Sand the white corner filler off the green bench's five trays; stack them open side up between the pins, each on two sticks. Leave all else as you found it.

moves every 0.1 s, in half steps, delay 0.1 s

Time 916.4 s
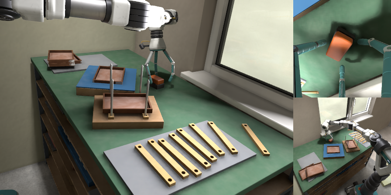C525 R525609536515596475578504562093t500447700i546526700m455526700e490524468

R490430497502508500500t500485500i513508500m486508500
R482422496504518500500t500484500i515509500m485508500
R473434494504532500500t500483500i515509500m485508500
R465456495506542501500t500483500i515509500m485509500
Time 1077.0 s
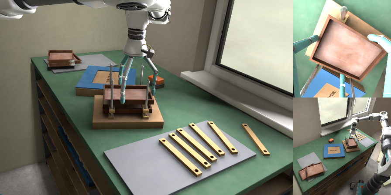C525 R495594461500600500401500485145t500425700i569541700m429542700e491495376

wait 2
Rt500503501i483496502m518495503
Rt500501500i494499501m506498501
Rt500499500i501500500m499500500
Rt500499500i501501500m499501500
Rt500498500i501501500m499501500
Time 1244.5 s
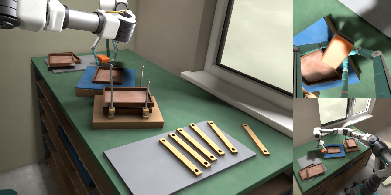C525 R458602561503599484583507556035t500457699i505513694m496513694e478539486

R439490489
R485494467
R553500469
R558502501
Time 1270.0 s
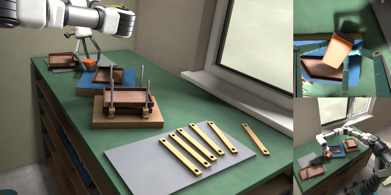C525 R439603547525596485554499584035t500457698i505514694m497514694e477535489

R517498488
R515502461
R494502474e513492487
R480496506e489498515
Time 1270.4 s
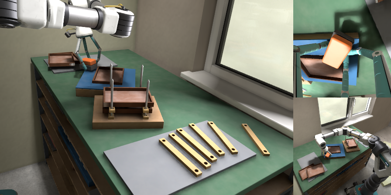C525 R440602548525596484554499584035t500457698i506514694m499514693e477535489

R488492527
R506492524
R519498486
R514502459
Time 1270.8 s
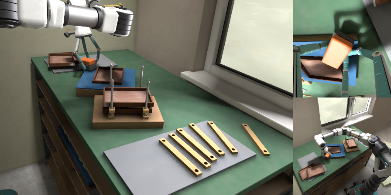C525 R439602550525595484554500584035t500458698i505514694m497514694e476534491

R494500472
R480496506i481483490m506478494
R488494527
R506494524i483482490m510477492
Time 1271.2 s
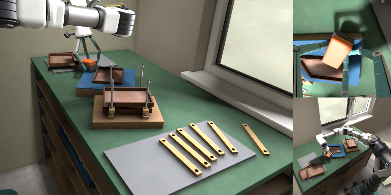C525 R439602547525596485554499584035t500458698i505514694m497514694e477534489

R517498488
R514502457
R492502453
R475498462502498502500m508478494
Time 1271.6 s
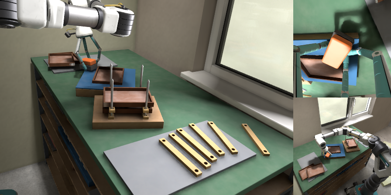C525 R440602548525596485554499584035t500457698i506514694m498514693e477534489

R474492454505492512500
R486488435512482523500i484482490m510477492
R501488424515478531500
R508488429515478533500
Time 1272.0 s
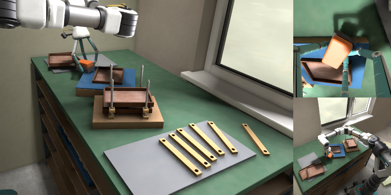C525 R437602540521597488551500586035t500458698i505514694m497514694e482533483

R504492453510484523500
R500494478
hold
hold
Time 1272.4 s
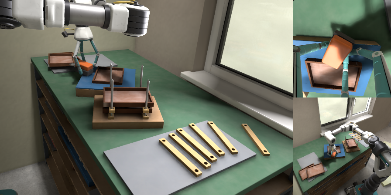C525 R437602532508600497541500591035t500458698i505514694m497514694e490528468

hold
hold
R496498524493508489500
R495500553488516479500
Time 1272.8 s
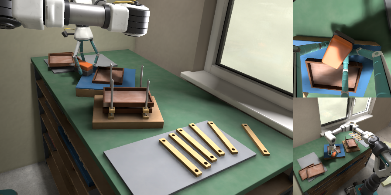C525 R437602532507600496541500591035t500458698i505514694m497514694e490528468

R491502575485524469500
R493502579485524467500
R505498560490518473500
R519496534
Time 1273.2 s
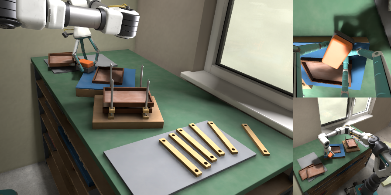C525 R437602543522597486552501585035t500458698i505514694m497514694e481534483

R523500492
R519504464
R496500474
R482496504
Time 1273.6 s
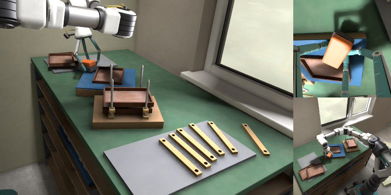C525 R440602543526595484554499584035t500457698i506513694m498514693e479535487

R490492523
R506494522
R517498490
R513502463
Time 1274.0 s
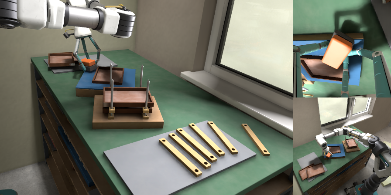C525 R440602546526595484554499584035t500457698i505514694m497514693e478535488

R496500476
R484496503
R490492523
R502494522
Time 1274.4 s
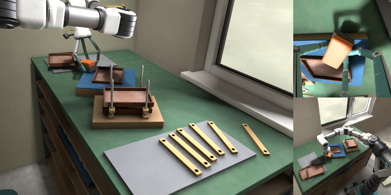C525 R439602544526595484554499584035t500457698i505514694m497514693e479535487

R516498497
R514504473
R492502477
R474498484500500502500
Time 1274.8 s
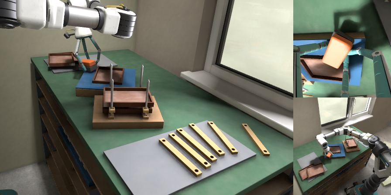C525 R440603544526595485554499584035t500457698i506514694m498514693e478535487

R473492470505492512500
R485488443512482525500
R501488426515476531500
R508488429515476533500
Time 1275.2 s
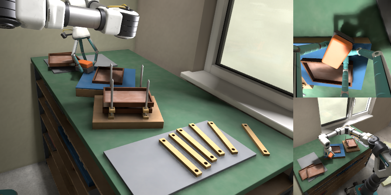C525 R437602539519598489549500587035t500458698i505514694m497514693e481534483

R504492453510484523500
R500494478
hold
hold
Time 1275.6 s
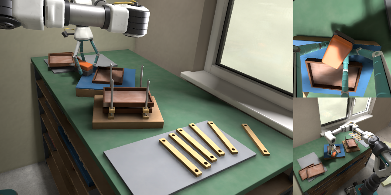C525 R437602532508600496541500591035t500458698i505514694m497514693e490529468

hold
hold
R498478498
R502458498
R514430499500502500500
